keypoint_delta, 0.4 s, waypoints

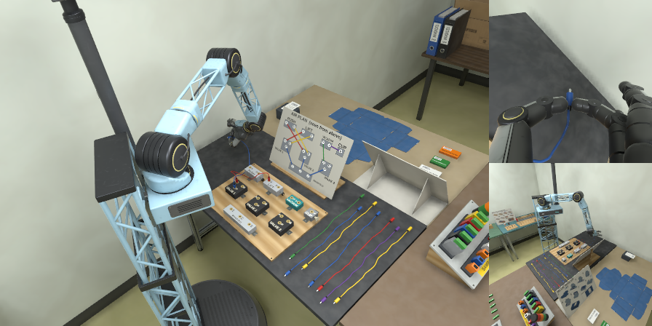R -216 1234 1652, -59 66 47, 20 -44 88, 5, tips 0 -16 158, 30 95 176, 0 12 161, -30 96 176. Camera 1393, -7 66 75, 99 11 0

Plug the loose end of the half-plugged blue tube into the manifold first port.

R511486415489497482470492468t500512492i500499500m500479486r500499500
